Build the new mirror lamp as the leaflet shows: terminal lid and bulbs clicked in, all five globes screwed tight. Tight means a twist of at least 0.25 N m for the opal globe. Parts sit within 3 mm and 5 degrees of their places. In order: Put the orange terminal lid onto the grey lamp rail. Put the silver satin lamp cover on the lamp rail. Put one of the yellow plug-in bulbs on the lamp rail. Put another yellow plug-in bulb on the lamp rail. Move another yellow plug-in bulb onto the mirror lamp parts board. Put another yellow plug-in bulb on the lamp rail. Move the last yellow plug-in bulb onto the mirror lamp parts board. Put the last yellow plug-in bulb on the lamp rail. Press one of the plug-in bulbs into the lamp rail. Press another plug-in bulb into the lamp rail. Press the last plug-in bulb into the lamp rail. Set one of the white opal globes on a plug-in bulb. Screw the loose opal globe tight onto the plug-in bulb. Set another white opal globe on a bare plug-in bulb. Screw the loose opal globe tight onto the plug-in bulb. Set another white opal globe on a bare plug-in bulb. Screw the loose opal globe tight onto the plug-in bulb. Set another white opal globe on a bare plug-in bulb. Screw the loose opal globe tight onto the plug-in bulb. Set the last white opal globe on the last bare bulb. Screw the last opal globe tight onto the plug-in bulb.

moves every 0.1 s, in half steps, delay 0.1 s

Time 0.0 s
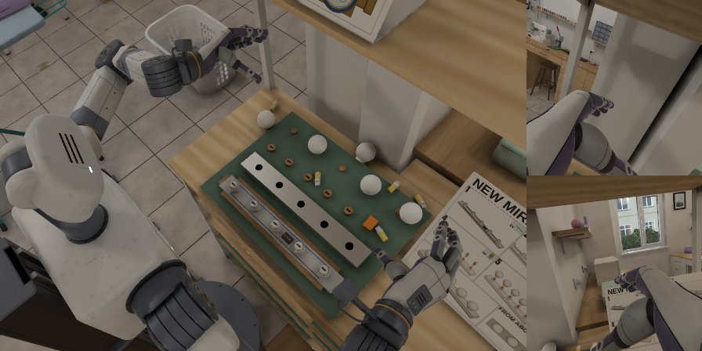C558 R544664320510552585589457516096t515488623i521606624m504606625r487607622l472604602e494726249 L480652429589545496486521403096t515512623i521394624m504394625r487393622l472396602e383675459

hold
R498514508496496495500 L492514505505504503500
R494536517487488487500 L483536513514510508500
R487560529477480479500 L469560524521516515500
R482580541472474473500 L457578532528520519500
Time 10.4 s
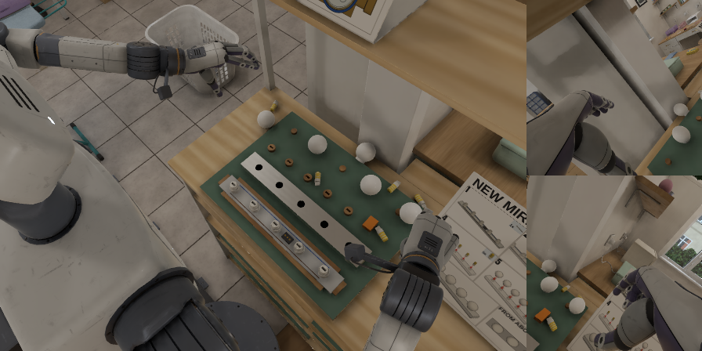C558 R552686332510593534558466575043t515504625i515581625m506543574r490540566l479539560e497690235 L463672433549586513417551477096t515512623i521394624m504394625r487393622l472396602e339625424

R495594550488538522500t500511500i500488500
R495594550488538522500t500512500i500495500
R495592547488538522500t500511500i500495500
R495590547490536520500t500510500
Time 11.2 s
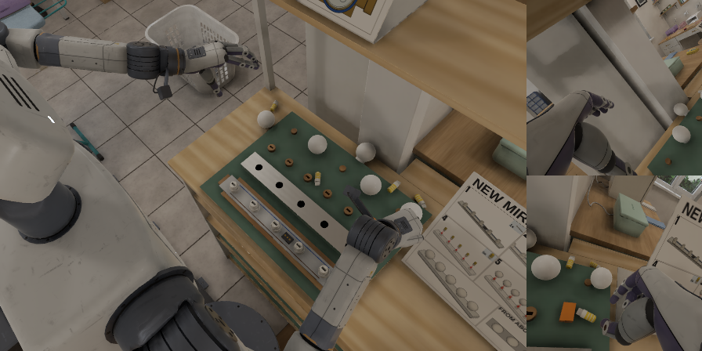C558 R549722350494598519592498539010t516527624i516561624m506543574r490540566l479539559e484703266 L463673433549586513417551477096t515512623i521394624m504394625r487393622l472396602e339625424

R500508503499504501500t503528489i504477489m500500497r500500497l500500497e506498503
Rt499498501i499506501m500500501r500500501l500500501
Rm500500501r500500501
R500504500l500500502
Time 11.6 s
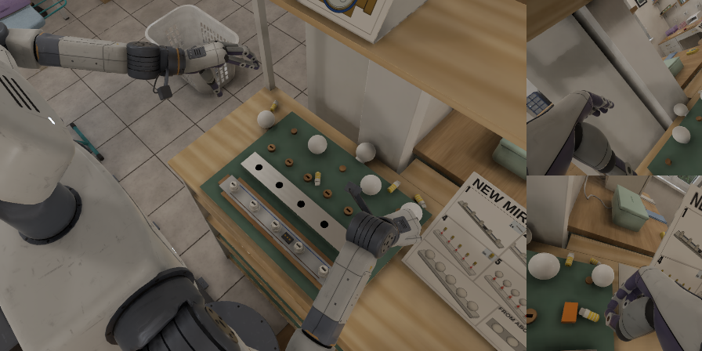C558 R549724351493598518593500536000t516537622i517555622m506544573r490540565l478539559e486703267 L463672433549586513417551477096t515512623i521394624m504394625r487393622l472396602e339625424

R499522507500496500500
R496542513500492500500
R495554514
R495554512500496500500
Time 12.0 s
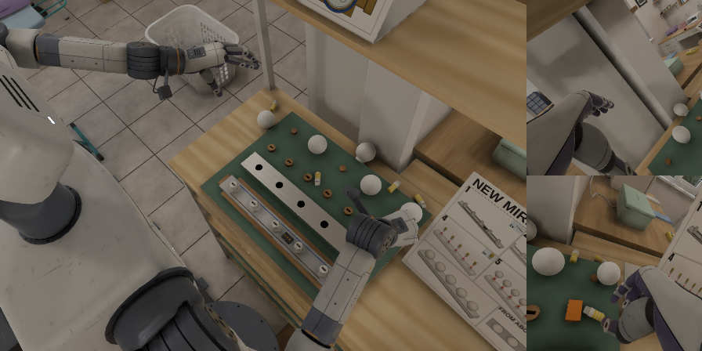C558 R549730353493598518592500539013t515527624i515567625m506544574r490540566l478539560e485703267 L463673433549586513417551477096t515512623i521394624m504394625r487393622l472396602e339625424

R495544509
R496534507
R497528506e500500497
R497524503e507498493
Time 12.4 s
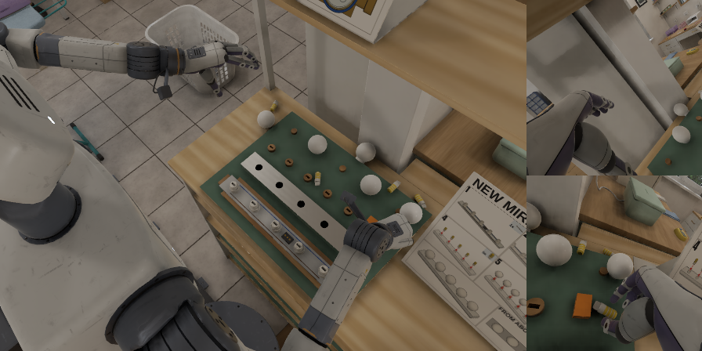C558 R548739355492598518591500540013t515527624i515567625m506544574r490540566l478539560e484703267 L463673433549586513417551477096t515512623i521394624m504394625r487393622l472396602e339625424

R500516500e507498493
hold
hold
Rt500505500i500495500
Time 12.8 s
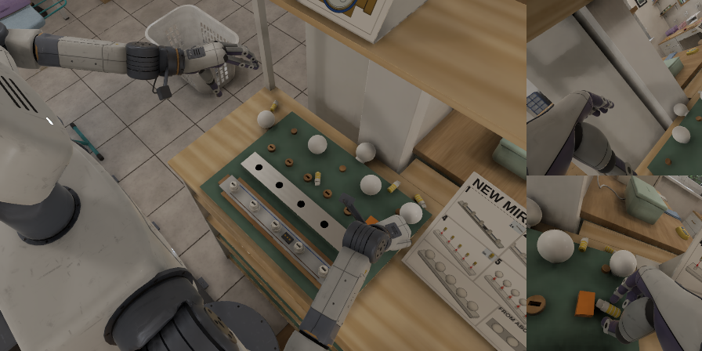C558 R548741355493598518591500540013t515527624i515567625m506544574r490540566l478539560e485703266 L463672433549586513417551477096t515512623i521394624m504394625r487393622l472396602e339625424

Ri500490500
Rt500506500i500493500
Rt501506500i501495500
Rt500507499i500498500
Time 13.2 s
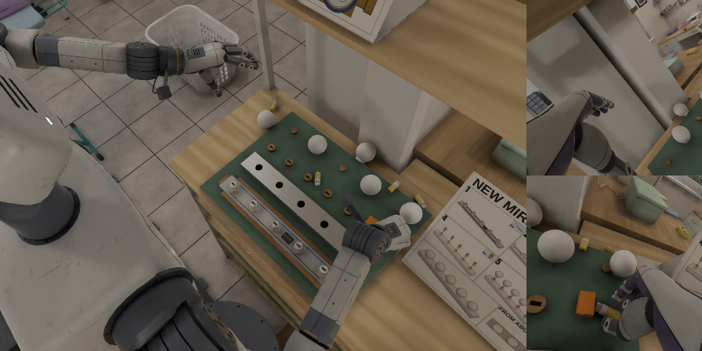C558 R547741355492598518591500540008t514528625i516559625m506544574r490540566l478539560e485703266 L463672433549586513417551477096t515512623i521394624m504394625r487393622l472396602e339625424

Rt500508499
Rt501508498i500496499
Rt501513496i501491497m500500498r500500498l501500498
Rt502518495i502487496m500500497r500500497
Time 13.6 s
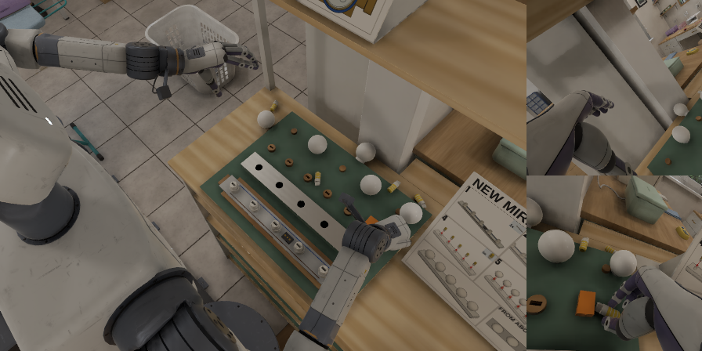C558 R547741355492598518591500540006t514529625i516557625m506544574r490540566l478539560e485703266 L463672433549586513417551477096t515512623i521394624m504394625r487393622l472396602e339625424

Ri502488496m500500497l501500497
R503504500m500500497r500500497
R503488500m500500497r500500497l501500498
R504472501m500500497l501500498
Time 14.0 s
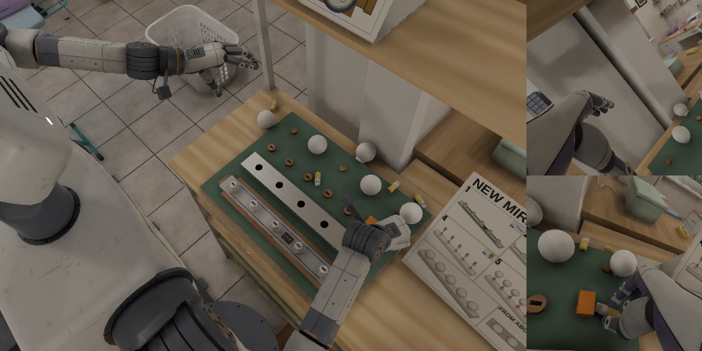C558 R547741355492598517591500540003t515531625i516556625m506544570r490540562l479539557e485703266 L463672433549586513417551477096t515512623i521394624m504394625r487393622l472396602e339625424

R501460501t501513496i502490496m500500497r500500497l500500498
R500462500t501508498i501494498m500500497l500500498
R500476500t501507498m500500497r500501498l500500498
R500492500l500501499
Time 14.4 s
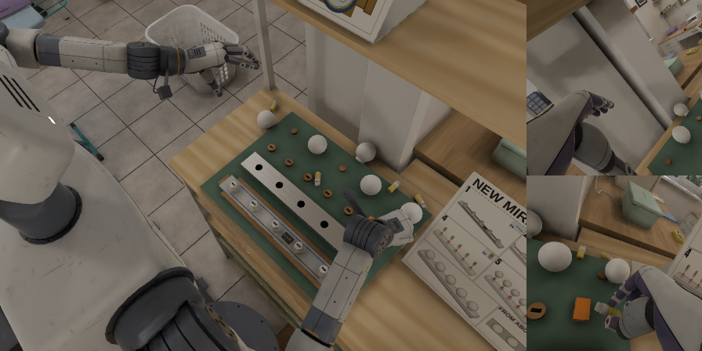C558 R548733355493598518592500540003t514532625i516557626m506544566r490540559l479540554e486703267 L463672433549586513417551477096t515512623i521394624m504394625r487393622l472396602e339625424

hold
Rr499502500
R500502497
R501508482500504500500
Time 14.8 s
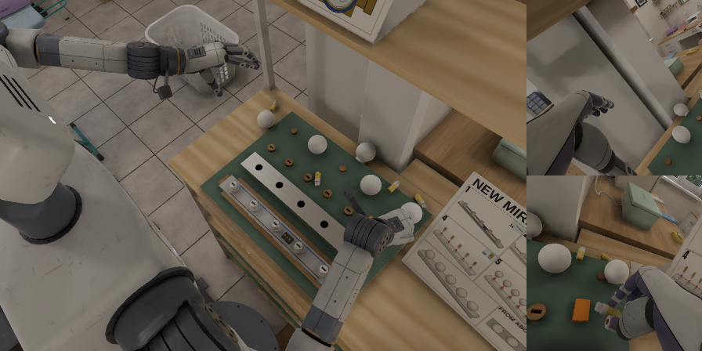C558 R548733355492598518592500540004t514532625i516557626m507544565r490542559l479540553e486703267 L463673433549586513417551477096t515512623i521394624m504394625r487393622l472396602e339625424

R504514466500510500500
R505518459501510501500
R505520462501510501500
R503520476500506500500
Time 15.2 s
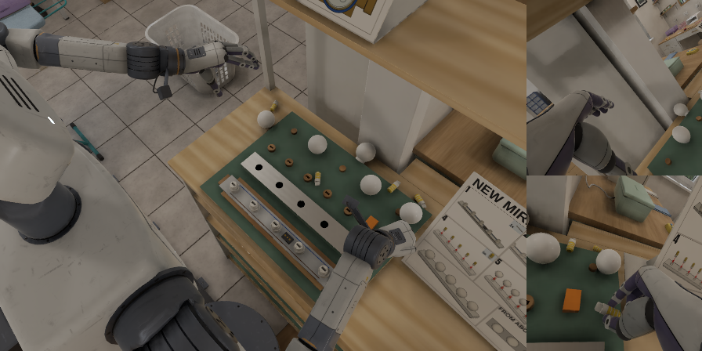C558 R549736348493598519594500535004t514532625i516557626m507544565r490542559l478541553e484703263 L463672433549586513417551477096t515512623i521394624m504394625r487393622l472396602e339625424

R499518489
R500518497
R501518499
hold
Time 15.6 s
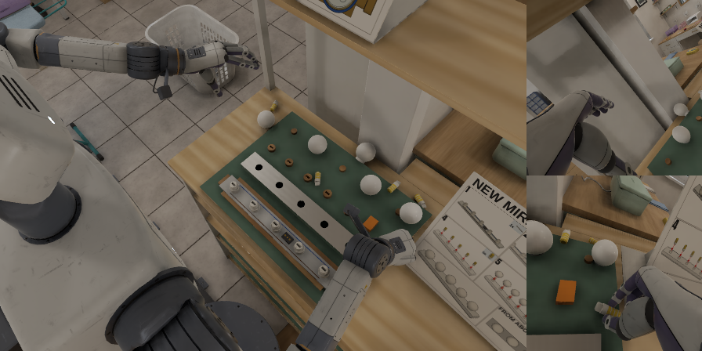C558 R549740346493598519594500533004t514532625i516557626m507544565r490542559l478541553e482703260 L463673433549586513417551477096t515512623i521394624m504394625r487393622l472396602e339625424

R499504499
hold
hold
Rt501505499i501495498m500500501
Rt500502500i500498500m500500501
